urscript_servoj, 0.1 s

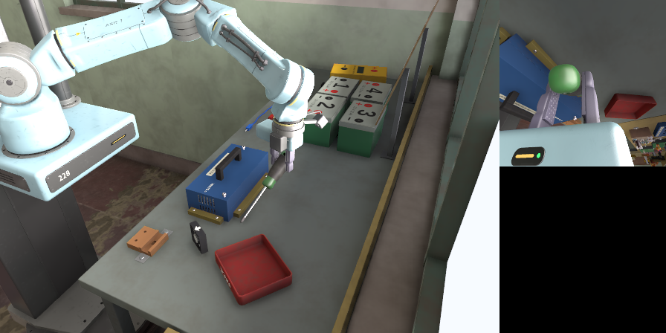R joints 132 -76 114 78 45 84 60, 648 182 91, 0 -1 -100, 95 -30 0, 30. Torso joints 580. Camera 916 -495 582, -39 73 -56, 89 45 -4
servoj([2.2972, -1.3204, 1.9823, 1.3666, 0.7922, 1.4673, 1.0407])
rq_move(147)
set_torso([0.580])

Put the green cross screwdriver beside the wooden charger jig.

servoj([2.3075, -1.3651, 2.0236, 1.3555, 0.9229, 1.4162, 1.0281])
rq_move(172)
